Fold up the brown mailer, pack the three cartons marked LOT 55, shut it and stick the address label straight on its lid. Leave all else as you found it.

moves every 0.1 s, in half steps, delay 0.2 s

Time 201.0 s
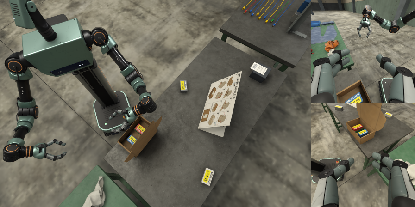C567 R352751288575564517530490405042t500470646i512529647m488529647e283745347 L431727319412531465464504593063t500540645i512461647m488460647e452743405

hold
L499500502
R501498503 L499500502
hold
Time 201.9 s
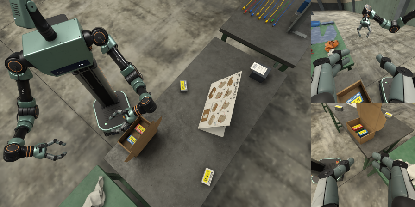C567 R352751288575564518530490405042t500470646i512529647m488529647e284745347 L431728319412531464464504593063t500540645i512461647m488460647e452743405

B521492542
B527490553
B532488563
B536487570
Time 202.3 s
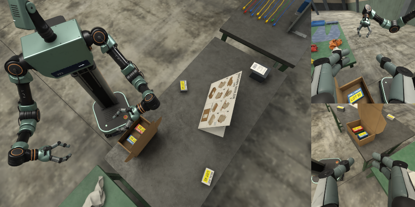C567 R366751282573564524539490408042t500470646i512529647m488529647e295745331 L441727320415531456455504589063t500540645i512461647m488460647e455743408

B538487574
B537487574
B536488573
B533488566
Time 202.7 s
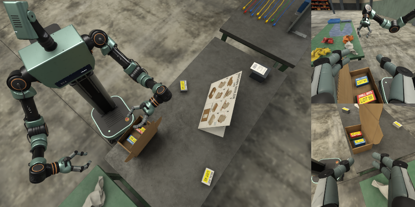C567 R398751272566564539557491419042t500470646i512529647m488529647e320745306 L465728325426531440438504578063t500540645i512461647m488460647e460743415

B530490558
B524491547
B517493535
B509496521
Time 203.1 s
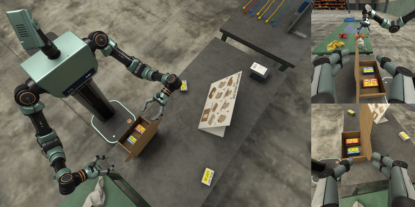C567 R429752270558564551572491431042t500470646i512529647m488529647e343745290 L485728335439531427424504565063t500540645i512461647m488460647e462743422

hold
hold
hold
R500500500
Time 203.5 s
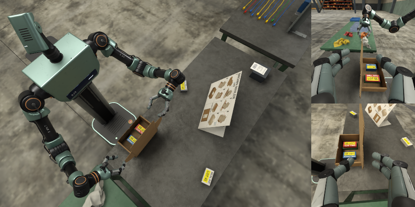C567 R438751271555564554575491435042t500470646i512529647m488529647e348745287 L489728338443531424421504561063t500540645i512461647m488460647e462743424

hold
hold
hold
hold
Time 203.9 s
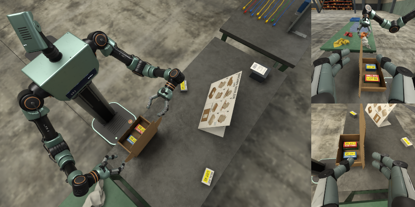C567 R437751271555564554575491434042t500470646i512529647m488529647e349745287 L489728338443531424421504561063t500540645i512461647m488460647e463743423

hold
hold
R499502502 L499502502
R499512502e504514500 L499512502e502512496
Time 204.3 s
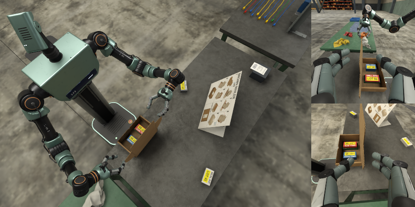C567 R437751272555564554575490435042t500470646i512529647m488529647e349745287 L489727339443531424421504561063t500540645i512461647m488460647e462743423

R499530502e504532500 L497530501e502530496
R497542501e504542500 L497542501e500542496
R499544502e504542502 L499544502e499542497
R499542502e504540502 L499542502e499540497
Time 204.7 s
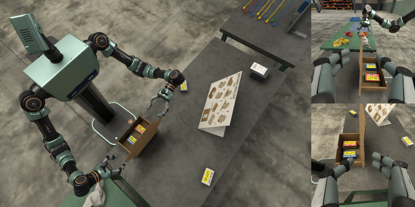C567 R437755272555564554575490434042t500470646i512529647m488529647e349749287 L489731339443531424421504561063t500540645i512461647m488460647e462746424

R497532501e505538498 L497532501e502538496
R497514501e506524496 L497514501e505522496
hold
hold
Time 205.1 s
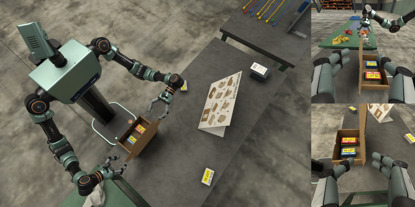C567 R437765271555564554575491434042t500470646i512529647m488529647e349759287 L489741338443531424421504561063t500540645i512461647m488460647e462756423

hold
L498500504
Lt500498500i500503500m500503500
L504516509t500490500i500510500m500511500
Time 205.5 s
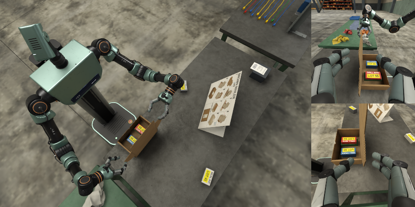C567 R437765271555564554575490435042t500470646i512529647m488529647e349759287 L489741338443531424421504561063t500540645i512461647m488460647e463756423

L510534516t500496500i500503500m500503500
L502536505i500501500m500501500
L486524484t500499500i500501500m500501500
L483514480t500491499i500507499m500508499
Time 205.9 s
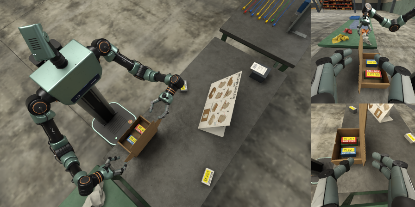C567 R437765271555564554575490434042t500470646i512529647m488529647e349759287 L491746340443531424421504561052t500535645i512466647m488466647e462757425

Lt500499500i500502500m500502500
Lt500498500i500502500m500502500
Lt500491498i500508499m500508499
Lt500499500i500501500m500502500
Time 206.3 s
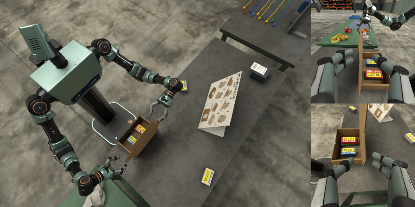C567 R437765271555564554575490434042t500470646i512529647m488529647e349759287 L488748337443531424421504561045t500531645i512469646m488469646e460758423

Lt500501501i500500501
L497498501i500498501
hold
L496498503
